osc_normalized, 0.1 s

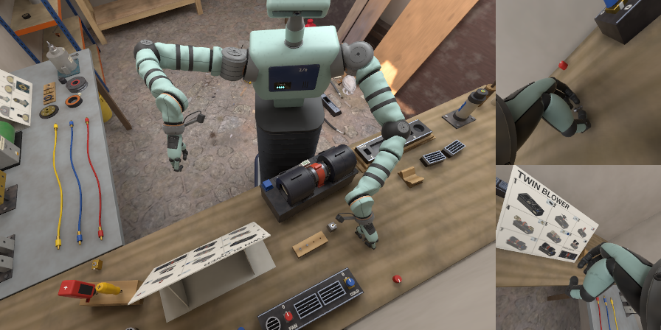R 469 -384 314, 0 0 -100, 98 -18 0, 11, tips 14 23 90, 14 56 91, 6 36 62. L 632 246 -2, 0 0 -100, -81 -59 0, 8, tips 14 -25 91, 15 -54 92, 6 -36 62. Base. Camera 914 -108 992, -54 -8 -84, -2 100 -8

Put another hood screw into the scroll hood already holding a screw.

[0.000, 0.000, 0.000, 0.000, 0.000, 0.000, 0.73, 0.000, 0.000, 0.000, 0.000, 0.000, 0.000, 0.000, 0.000, 0.000, 0.001, 0.003, 0.003, 0.002, 0.001, -0.055, 0.92, 0.000, -0.037, -0.001, 0.001, 0.030, 0.000, 0.000, 0.000, 0.000, 0.000, 0.000, 0.000]
